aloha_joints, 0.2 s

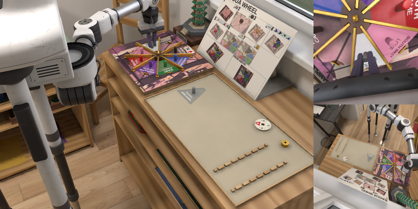R joints -83 85 87 53 96 89 116, 616 561 47, 0 0 -100, -100 -6 0, 13. Torso joints 607. Base. Camera 243 -871 939, 19 74 -65, 96 -29 -4
[-1.441, 1.482, 1.516, 0.920, 1.675, 1.558, 2.030, 0.11, 0.607, 0.000, 0.000, 0.000]

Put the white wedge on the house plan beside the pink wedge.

[-1.440, 1.481, 1.517, 0.919, 1.675, 1.557, 2.031, 0.24, 0.607, 0.000, 0.000, 0.000]
